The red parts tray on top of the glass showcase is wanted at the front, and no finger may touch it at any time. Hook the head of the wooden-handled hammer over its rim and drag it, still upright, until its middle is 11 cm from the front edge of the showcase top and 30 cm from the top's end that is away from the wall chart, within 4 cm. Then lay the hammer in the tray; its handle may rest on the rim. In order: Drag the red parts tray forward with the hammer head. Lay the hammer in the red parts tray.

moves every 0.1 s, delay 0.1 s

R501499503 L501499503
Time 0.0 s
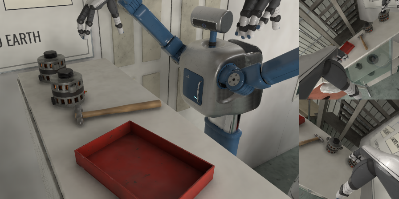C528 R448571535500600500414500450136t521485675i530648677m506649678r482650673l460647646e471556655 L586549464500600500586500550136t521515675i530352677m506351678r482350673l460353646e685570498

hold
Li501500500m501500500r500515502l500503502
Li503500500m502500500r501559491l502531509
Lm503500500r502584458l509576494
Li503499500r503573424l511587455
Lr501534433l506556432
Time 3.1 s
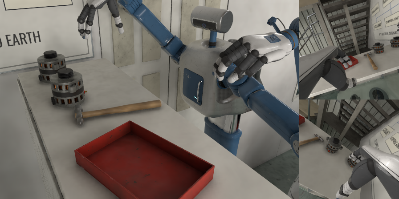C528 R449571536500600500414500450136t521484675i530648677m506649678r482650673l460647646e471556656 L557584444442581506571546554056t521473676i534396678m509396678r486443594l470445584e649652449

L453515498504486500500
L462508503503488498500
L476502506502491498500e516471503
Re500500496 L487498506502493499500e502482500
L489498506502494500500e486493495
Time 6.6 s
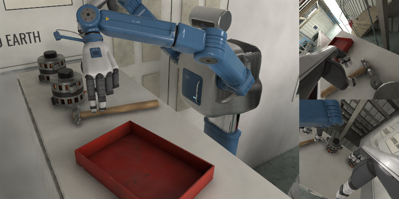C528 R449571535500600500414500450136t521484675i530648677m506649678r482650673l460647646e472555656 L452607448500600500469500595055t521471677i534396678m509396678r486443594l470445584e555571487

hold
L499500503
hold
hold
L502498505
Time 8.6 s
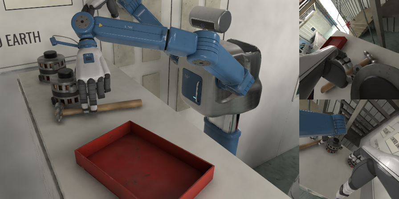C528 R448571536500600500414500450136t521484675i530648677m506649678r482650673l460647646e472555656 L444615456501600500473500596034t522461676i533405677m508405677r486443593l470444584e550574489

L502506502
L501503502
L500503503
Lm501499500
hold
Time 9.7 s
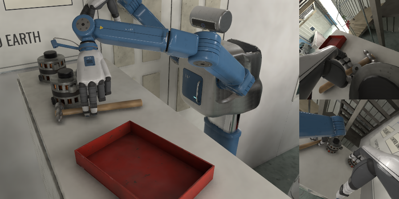C528 R448571535500600500414500450136t521484675i530648677m506649678r482650673l460647646e472555655 L444617456500600501473499596034t521461677i533405678m509407678r486443594l469445584e550574488

Lt500495500i500504500m500501500
Lt500495500i500504500
L502503500499500500500t500494500i500504501
Lt501494500i500504501
Lt501492499i500499500
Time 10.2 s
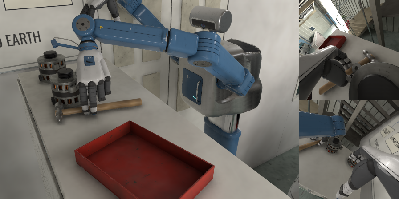C528 R448571536500600500414500450136t521484675i530648677m506649678r482650673l460647646e472555655 L444617456500600501473499596028t521458677i533410678m509409678r486443594l469445584e550574488

Lt500493499i500498499
Lt501493498i500505499m499503499r500500499
Lt502482494i499512497m499508497r500499496l501499497
Lt503472490i498517496m499513495r500500496l501499496
L503503499t503469488i497517494m499513494r500500496
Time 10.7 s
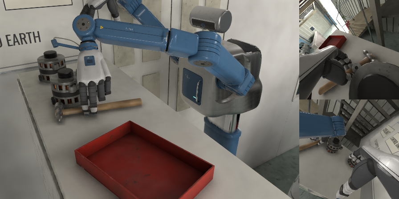C528 R448571536500600500414500450136t521484675i530648677m506649678r482650673l460647646e472555655 L444617456499600500473500596020t521453677i534412678m509411677r486443593l470445584e551574488

L508500498r500500496l501499496
L514498495m500512495r500500496
L522498492t504470489i498516495r500499496l501499497
L526498490r500499496l500499497
L528498489
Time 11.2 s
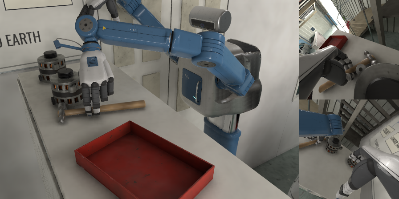C528 R448571535500600500414500450136t521484675i530648677m506649678r482650673l460647646e472555656 L448617454500600500474500596018t520452676i534414678m509412677r486443586l470443578e555573485

L525498490r499499496l500499497e511500492
L518499494
L510500498t504477492i498512496m499509496r500499498
L504500501t501492498i499504499m500503499r500500501l500500501
Lt500501500i500499500m500499500r501501502
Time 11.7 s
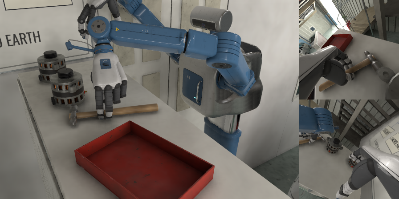C528 R449571535500600500414500450136t521484675i530648677m506649678r482650673l460647646e472555656 L459617449499600500474500596018t520452676i534414678m510411677r486441582l469442574e565572479

hold
Lt500501500i500499500m500499500r500500501
Li500499500
Lt501503500i500497500m500497500
Lt501509500i500492500m500493500r500501503l500501502
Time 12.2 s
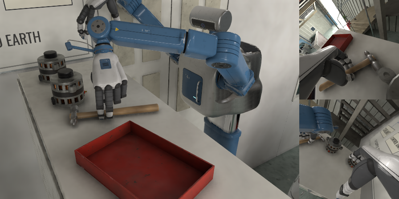C528 R448571535500600500414500450136t521484675i530648677m506649678r482650673l460647646e472555655 L459617449500600500473500596022t520454676i534412678m510409678r486442584l469442575e565572479

Lt502513500i499488500m500491500
Lt501513500i499488500m499494500l501503505
Lt501510500m499498500r500500503l501502505
Li500495500m499502500l501502504
Lt500499500i500501500r499500507l500500505
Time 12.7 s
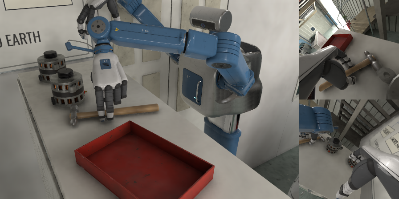C528 R448571535500600500414500450136t521484675i530648677m506649678r482650673l460647646e472555655 L459617448500600500473500596046t521468676i533400678m509401678r486443587l470445580e565572479

Lt500490499i500503500m500502499r499500504l500500502
Lt501479497i499509499m500506498r500499500l500499499
Lt502470493i499513497m500511496r500500496l501499496
L499499502t502476493i499512497m500511497r500500496
L491497500t499514503i501495501m500495502r500500503l500500503
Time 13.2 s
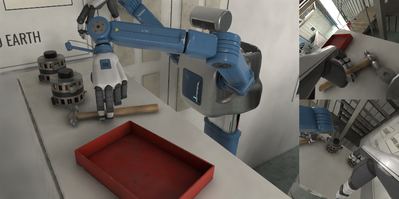C528 R448571535500600500414500450136t521484675i530648677m506649678r482650673l460647646e472555656 L459617448500600500473500596023t522452674i533407677m509408676r486443590l469444582e565572479

L482495497t499519504i501492503m500494503r500500503l500500503
L477496496t499521504i502491503m500493503r500500503
L477500497t500507501i501498501m500498501r500500502l501500502
L484503499t500499500
L492504501t500495499
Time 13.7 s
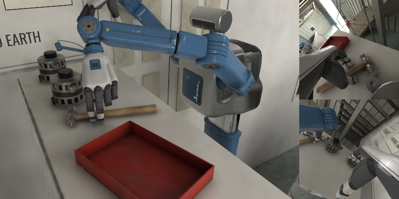C528 R448571535500600500414500450136t521484675i530648677m506649678r482650673l460647646e472555655 L450616446501600501473499596047t521469677i534401679m509401679r486443593l470444584e555575483

L499504502i500501500
hold
hold
L501503501i499501499
L500503501t500499500
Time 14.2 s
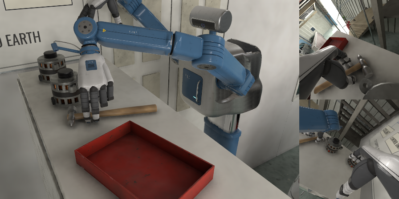C528 R449571536500600500414500450136t521484675i530648677m506649678r482650673l460647646e472555656 L448617446500600500473500596041t521465676i534403678m509402678r486443594l470444585e553576484

L498501500500502500500
L497499499500504500500t501498500
L498501499500504500500
L500503500
L501503501500501500500i500499501m501500500
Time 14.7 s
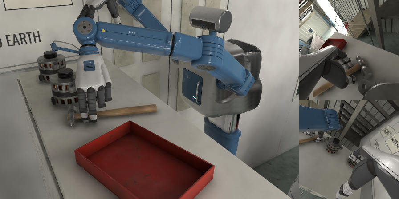C528 R448571535500600500414500450136t521484675i530648677m506649678r482650673l460647646e472555655 L446617445500600500477500597039t521464676i533404677m509403678r486443594l470444585e553576484

Le491503505
Lt500497500i500501500m500503500
Lt500495500i500504500m500505500
hold
L501503501t500495500m500505500
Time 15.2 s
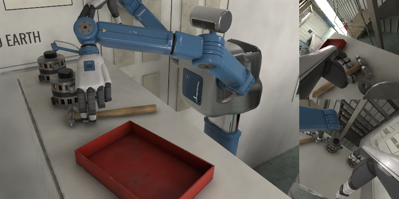C528 R449571536500600500414500450136t521484675i530648677m506649678r482650673l460647646e472555655 L446617445500600500478500598037t521463677i533404678m509406678r486443594l470444585e553576485

Lt500495500i500504500m500505500
Lt501494500i500504500m500505500
Lt501494500i500504500m500501500
Lt501493499i500504500
Lt500492499i500505500m500499500
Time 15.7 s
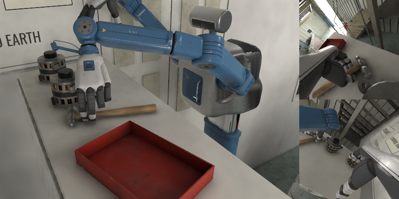C528 R448571536500600500414500450136t521484675i530648677m506649678r482650673l460647646e472555655 L446617445500600501478499598028t521460677i533411678m509411678r486443594l470444585e553576485

Lt500492499i500499500
Li500498500
Lt501490497i499505499m499506498r500500498l500500498
Lt502479493i499512497m499511496r500500496l500500496
Lt503470489i498517495m499515494r500500496l501500496
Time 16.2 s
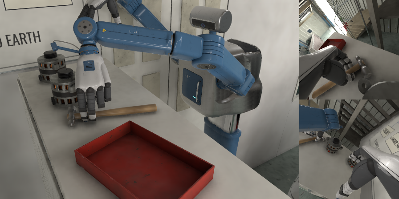C528 R448571536500600500414500450136t521484675i530648677m506649678r482650673l460647646e472555655 L446617445500600501478499598021t521454677i533411678m509411678r486443594l470444585e553576485

L502497500r500500496l501499496
L503486499t503471489r500500496l501499496
L507471495498502499500i497515495r500500496
L512457491495504498500r500499496l500499497
L519451487492507496500r500499496l500499497
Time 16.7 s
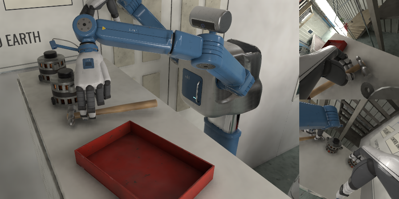C528 R448571535500600500414500450136t521484675i530648677m506649678r482650673l460647646e472555655 L447612443501600500479501598017t521452676i534414678m509414677r486443587l470443578e553574486

L525453482490509495500e508486507
L530462477488511494500r499499496l500499497e517486500
L534473473487512493500e526490491
L535483470487512493500e532494485
L535489468487512493500r500498498l500499498e536497482
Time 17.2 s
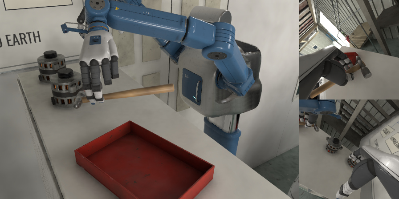C528 R449571536500600500414500450136t521484675i530648677m506649678r482650673l460647646e472555656 L459592430510598481497520598017t521452676i533413678m509414677r486442581l469442574e564566485

L534493468487512493500e538500481
L535496470487512493500e540508476
L536497473487513493500i498516495r499498499e541515472
L536497474487513493500e541522470
L536496474487512493500e540525472
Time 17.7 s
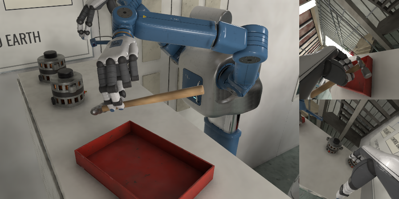C528 R448571534500600500414501450136t521484675i530648677m506649678r482650673l460647646e472555655 L478589411516588455523541588017t521452676i533414678m509414677r486440579l469441572e589566473

L536496474488512493500e539529472
L536496473488512493500e541532474
L536498472488512493500e542533477
L536499471488512493500e542539478
L536498470488512493500
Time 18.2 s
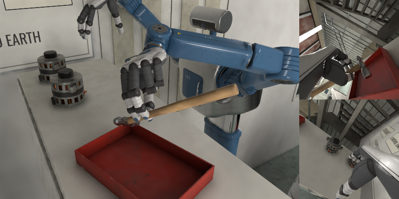C528 R449571535500600500414500450136t521484675i530648677m506649678r482650673l460647646e472555656 L496587394515572432548555569017t521452676i534414678m509414677r485439579l469440572e614581459

L535499471488511493500
L532498475489511494500
L527497481491509495500e531533492
L523496486493507497500e522530493
L517497491494505498500e515521496
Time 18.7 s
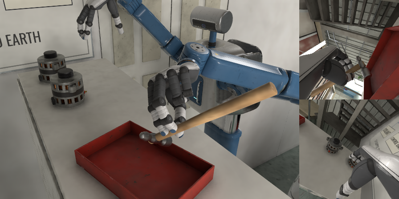C528 R449571534500600500414500450136t521484675i530648677m506649678r482650673l460647646e471556656 L513587377508555417567559546017t521452676i534414678m509414677r485439579l469440572e637600452

L511497494496504498500
L505498498
L502497501
hold
hold
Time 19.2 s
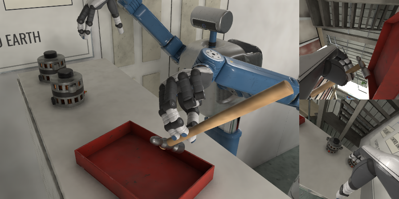C528 R448571535500600500414500450136t521484675i530648677m506649678r482650673l460647646e471556656 L518586373505550414571559538017t521452676i534414678m509414677r485439579l469440572e643607452

hold
hold
hold
L503495504
hold
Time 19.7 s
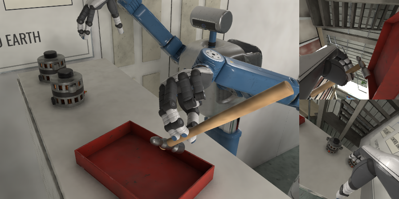C528 R448571535500600500414500450136t521484675i530648677m506649678r482650673l460647646e471556656 L518586373505550414571559538017t521452676i534414678m509414677r485439579l469440572e643607452

hold
hold
L500506503
L501515502500501501500
L502523501501501502500
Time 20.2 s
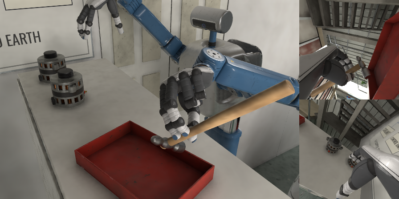C528 R448571535500600500414500450136t521484675i530648677m506649678r482650673l460647646e471556656 L518587373505550414571559538017t521452676i534414678m509414677r485439579l469440572e643608452

L503523501502501502500
L508518504
L513511507501500501500
L517503510
L520499511
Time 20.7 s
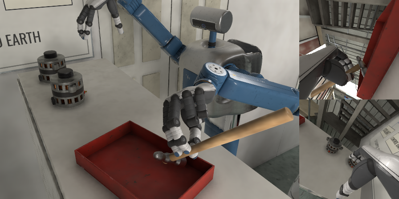C528 R448571535500600500414500450136t521484675i530648677m506649678r482650673l460647646e471556656 L520598373502552415570560539017t521452676i534414678m509414677r485439579l469440572e648615451

L525496513i497516494m499512496
L531497514500500500500
L535497515
L536497514
L536497514
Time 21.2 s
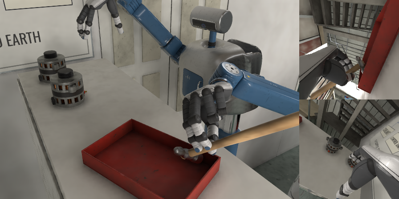C528 R448571535500600500414500450136t521484675i530648677m506649678r482650673l460647646e471556656 L534599378502552414569561538017t522453676i533414678m508415678r485439579l469440572e659626453

L535498514
L535497515
L534496516
L534497516
L534497515t501470489m500509496
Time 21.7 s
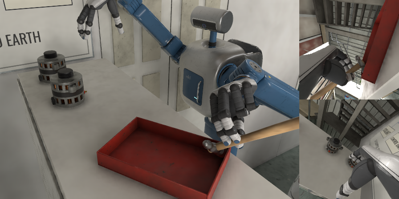C528 R449571535500600500414500450136t521484675i530648677m506649678r482650673l460647646e471556656 L552599384501552414569561538017t523453676i533414678m508416677r485439579l469440572e670639457

L530497513
L525497510
L517498508e502511502
L511497506e500508500
Le499501499
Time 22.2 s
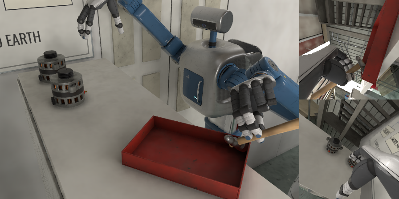C528 R449571535500600500414500450136t521484675i530648677m506649678r482650673l460647646e471556656 L566599389502552414569561538017t522453676i533414678m509415678r485439579l469440572e676650461

hold
Lt500471489
L501497504
L500495504501500500500
L494487502504500500500
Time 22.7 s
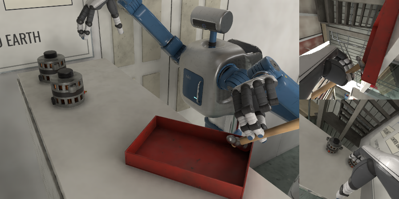C528 R448571535500600500414500450136t521484675i530648677m506649678r482650673l460647646e471556656 L567599389502552415570560539017t521453676i533414678m509415678r485439579l469440572e676650461

L485479500508500500500
L474478501513499499500
L465482503517498499500
L459491508518498499500
L458500511519498499500
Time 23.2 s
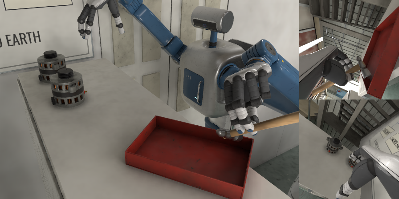C528 R449571535500600500414500450136t521484675i530648677m506649678r482650673l460647646e471556656 L558593389503567426570552550017t520453676i533415678m509414678r485439579l469440572e666632455

L460505512519498499500
L462505511519498500500e465459496
L463505510519498500500e464461498
L463505510519498500500e461465499
L464506510518499500500e460471499
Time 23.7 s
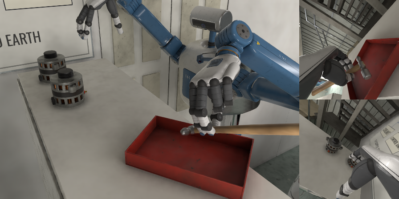C528 R448571535500600500414500450136t521484675i530648677m506649678r482650673l460647646e471556656 L535597394507588454568529567017t520453676i533415678m509414678r485439579l469440572e648609453

L466506509517499500500t504471490m499512495e462476500
L471506507514499500500e467482500
L477508506511499500500
L487510505506499500500
L496511504503500501500
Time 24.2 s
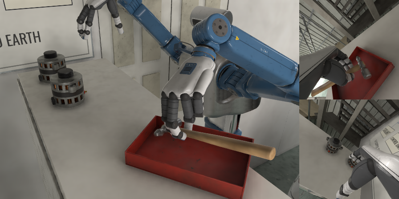C528 R448571535500600500414500450136t521484675i530648677m506649678r482650673l460647646e471556656 L519603398509598482567507574017t520453676i533415678m509414678r485439579l469440572e631597453

L502510503502500501500
L504509503
L503508503501500501500
L501508503
L499507503501500500500
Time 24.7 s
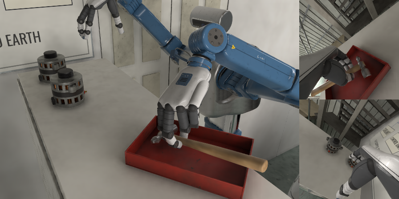C528 R449571535500600500414500450136t521484675i530648677m506649678r482650673l460647646e471555656 L518610399509599486567505574017t520453676i533415678m509414678r485439579l469440572e632601451

L498506503501500500500
L499502503
hold
hold
L502497503
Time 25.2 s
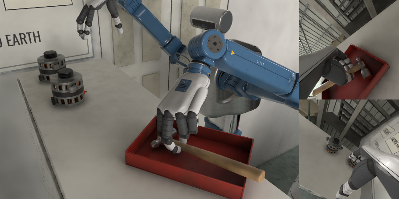C528 R448571535500600500414501450136t521484675i530648677m506649678r482650673l460647646e471556656 L517613399509599487567504574017t520453676i533415678m509414678r485439579l469440572e632602451

hold
hold
hold
L500498502
hold
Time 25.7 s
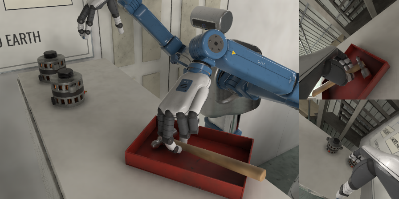C528 R449571535500600500414500450136t521484675i530648677m506649678r482650673l460647646e471556656 L518613399509599487567504575017t520453676i533415678m509414678r485439579l469440572e632602451

hold
hold
hold
L501499504t502485496i499508498m500506498
Lt499500500i500501500m500501500
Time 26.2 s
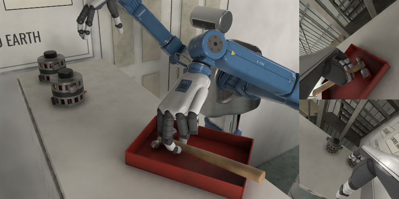C528 R448571535500600500414500450136t521484675i530648677m506649678r482650673l460647646e471556656 L517613398509599487567504574017t520453676i533415678m509414678r485439579l469440572e632602451

L501499503t500501500i500499500m500499500
Lt500501500
Lt500501499i500500499m500500499
Lt500501500i500499500m500499500
Lt500503500i500497500m500497500
Li499497500m500496500
Li500498500m500498500r500501501l500501501
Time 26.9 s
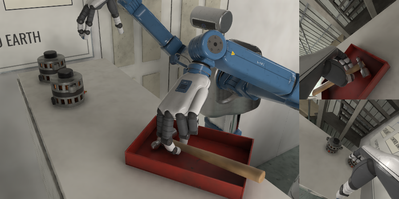C528 R448571535500600500414500450136t521484675i530648677m506649678r482650673l460647646e471556656 L517614399509599487567504574024t520456676i533411678m509411678r485439579l469440572e632602451

L501498503t501501500r500502506l501502505
L501492503t501503500i501497500m500498500r501502505l500502504
L501481503t501506500i500494500m500494500r501502509l501502508e490488503
L502467506t501503500i500497500m500497500r501501506l500501505e488481505
L505456511t501505500i500496500m500496500r499500505l501500504e487478507
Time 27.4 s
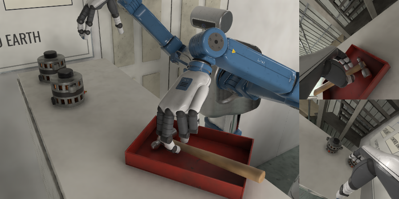C528 R448571535500600500414500450136t521484675i530648677m506649678r482650673l460647646e471556656 L518611399509599487567504574032t520460676i534407678m509406678r486441585l469443577e632601451

L510453520t501506500i500494500m500495500r499500503l501500502
L517457531t500509500i500491500m500491500r499500503l501500502
L521462536t500507500l500500502
L521468534r500501502l500500502
L518474529r500501502l501501501e501488505
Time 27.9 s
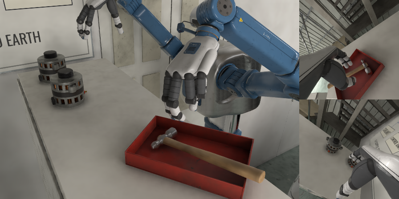C528 R448571535500600500414500450136t521484675i530648677m506649678r482650673l460647646e471556656 L523590409508599486567505574052t521470676i533397678m509397678r486442592l469443583e632593455

L514480524l501501501e500489505
L509486518l501501501
L505491512
L502494508
hold
